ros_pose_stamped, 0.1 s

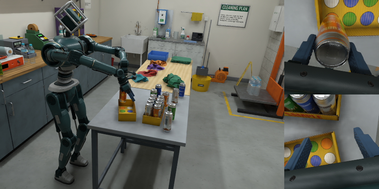R 647 -156 1018, 49 17 -85, 37 -93 3, 80. L 499 25 996, 0 -1 -100, 14 -99 1, 57. Base. Camera 1101 -1555 1659, -25 89 -39, 95 29 7
right_pose: {position: {x: 0.6474, y: -0.1562, z: 1.0184}, orientation: {x: -0.944, y: -0.187, z: -0.270, w: 0.039}}
right_gripper: {position: 0.0796}
left_pose: {position: {x: 0.4989, y: 0.0247, z: 0.9959}, orientation: {x: 0.997, y: 0.072, z: 0.000, w: 0.004}}
left_gripper: {position: 0.0575}
base: {forward: 0.0000, left: 0.0000, turn_left: 0.000}

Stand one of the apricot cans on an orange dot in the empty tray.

right_pose: {position: {x: 0.6473, y: -0.1564, z: 1.0184}, orientation: {x: -0.944, y: -0.187, z: -0.270, w: 0.038}}
left_pose: {position: {x: 0.4975, y: 0.0244, z: 0.9600}, orientation: {x: 0.997, y: 0.072, z: 0.000, w: 0.004}}
left_gripper: {position: 0.0478}
